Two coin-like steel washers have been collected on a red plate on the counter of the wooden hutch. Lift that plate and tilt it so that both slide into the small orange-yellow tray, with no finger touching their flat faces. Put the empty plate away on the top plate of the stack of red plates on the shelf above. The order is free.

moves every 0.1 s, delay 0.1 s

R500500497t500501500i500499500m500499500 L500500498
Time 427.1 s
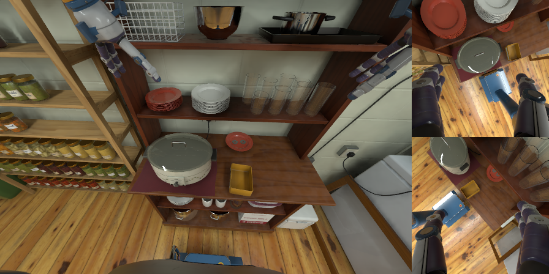C544 R595536336470592525565500576126t500425646i512574647m488574647e592505241 L451535350520594527589494454126t500575645i512426647m488426647e439498249

R500505500500498500500t500512500i500488500m500488500
R499517504501495500500
R497532510502491501500t500511499i500489499m500489499
R497542513503488501500t500507499i500490499m500490499 L500500498
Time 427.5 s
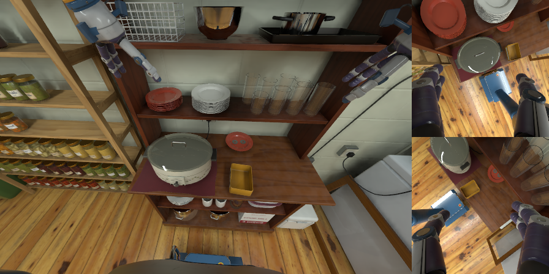C544 R595539337470592524562500579112t500435646i512564647m488564647e592506242 L452536350520594527589494454126t500575645i512426647m488426647e439499250

R495551514504486501500t500506500i500489500m500489500
R494554512505486501500t500506500i500488500m500488500
R494553509506486501500t500506500i500488500m500488500
R494554507506487501500t500507500i500488500m500488500
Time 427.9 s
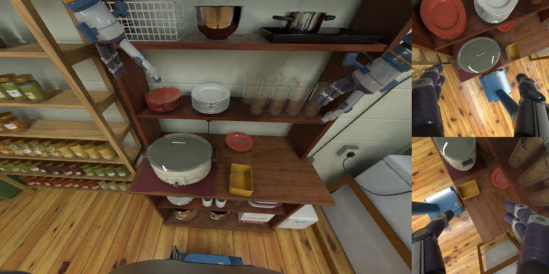C544 R592559344464591522546496589092t500443646i512551647m488551647e597509245 L452536350520594527589494454126t500575645i512426647m488426647e438498249

R493554506507487500500t500508500i500488500m500488500
R493555505507487500500t500509500i500488500m500488500
R493554505508487500500t500509500i500488500m500488500
R493554505508487499500t500509500i500488500m500488500
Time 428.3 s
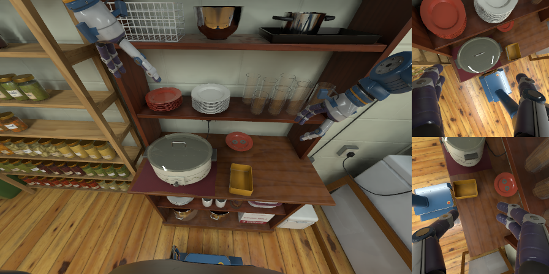C544 R589582348459588523527488596069t500452646i512537647m488537647e602514250 L451536350520594527589494454126t500575645i512426647m488426647e439499250

R493554505509488499500t500509500i500488500m500488500
R493554506509488499500t500511500i500488500m500488500
R493554508510488498500t500512500i500493500m500493500
R494553511511488498500t500512500i500495500m500495500
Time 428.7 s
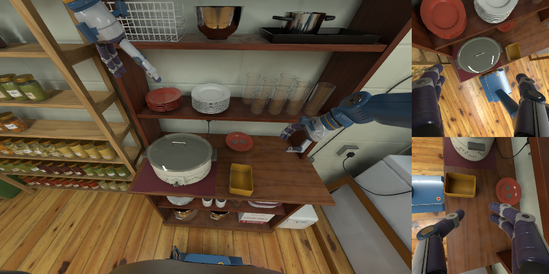C544 R585605352455586525509476597043t500463646i512523647m488523647e605520258 L452536350520594527589494454126t500575645i512426647m488426647e439498250

R494551516512488497500t500512500i500496500m500496500
R494549521513489496500t500506500i500499500m500499500
R494548527514490495500t500506498i500493498m500493498
R494544531515491495500t500505500i500499500m500499500
